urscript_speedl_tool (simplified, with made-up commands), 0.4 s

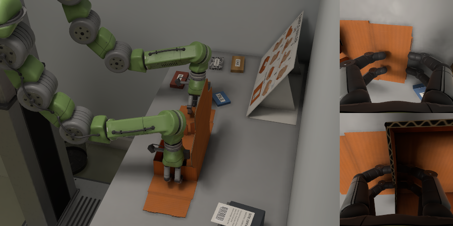R -29 1247 1121, 4 100 -1, 25 0 97, 0, tips 19 -8 128, 18 6 131, -18 7 125, -18 -9 127. L 55 1249 1472, -4 98 -18, 24 18 95, 41, tips 18 30 131, 18 -28 130, -18 -28 131, -18 29 131. Base. Camera 1253, -3 65 76, 100 4 0

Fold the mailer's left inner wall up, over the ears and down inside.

right: speedl(in_tool([0.000, 0.000, 0.000, 0.00, 0.00, 0.00]), a=5)
right: rq_move(255)
right: set_thumb([0.000, 0.000, 0.000])
right: set_index([0.000, 0.000, 0.000])
right: set_middle([0.000, 0.000, 0.000])
right: set_ring([0.000, 0.000, 0.000])
left: speedl(in_tool([0.000, -0.017, -0.027, 0.00, 0.00, 0.00]), a=5)
left: rq_move(206)
left: set_thumb([0.000, 0.001, 0.000])
left: set_index([0.000, 0.016, -0.003])
left: set_middle([0.000, 0.015, -0.005])
left: set_ring([0.000, -0.012, -0.004])
set_base([0.000, 0.000, 0.000])
